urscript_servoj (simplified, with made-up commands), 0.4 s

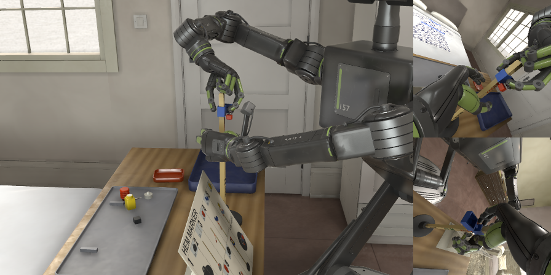R joints 130 63 -119 104 -29 73 69, 394 -186 342, 36 34 -87, -68 73 1, 30, tips 14 24 124, 24 69 125, 7 69 125, -10 42 59, -22 40 53. L joints 91 13 -110 81 16 31 152, 404 -178 268, -70 -68 -24, -69 72 -1, 53, tips 15 -12 124, 24 -80 126, 6 -81 125, -10 -40 66, -22 -39 60. Torso joints 274. Base. Camera 1097 785 712, -52 -78 -35, -83 56 -3
right: servoj([2.2609, 1.0921, -2.0707, 1.8152, -0.5001, 1.2679, 1.2036])
right: rq_move(174)
right: set_thumb([0.014, 0.024, 0.124])
right: set_index([0.024, 0.069, 0.125])
right: set_middle([0.007, 0.069, 0.125])
right: set_ring([-0.010, 0.042, 0.059])
right: set_little([-0.022, 0.040, 0.053])
left: servoj([1.5832, 0.2238, -1.9226, 1.4177, 0.2758, 0.5362, 2.6477])
left: rq_move(114)
left: set_thumb([0.015, -0.012, 0.124])
left: set_index([0.024, -0.080, 0.126])
left: set_middle([0.006, -0.081, 0.125])
left: set_ring([-0.010, -0.040, 0.066])
left: set_little([-0.022, -0.039, 0.060])
set_torso([0.274])
set_base([0.000, 0.000, 0.0000])

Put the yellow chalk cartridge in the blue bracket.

right: servoj([2.2955, 1.1083, -2.0546, 1.8080, -0.4924, 1.3114, 1.2331])
right: rq_move(171)
right: set_thumb([0.015, 0.023, 0.124])
right: set_index([0.024, 0.071, 0.125])
right: set_middle([0.007, 0.071, 0.125])
right: set_ring([-0.010, 0.040, 0.066])
right: set_little([-0.022, 0.040, 0.059])
left: rq_move(113)
left: set_thumb([0.015, -0.013, 0.124])
left: set_index([0.024, -0.081, 0.126])
left: set_middle([0.007, -0.081, 0.125])
left: set_little([-0.021, -0.039, 0.060])
set_base([0.000, 0.000, 0.0006])
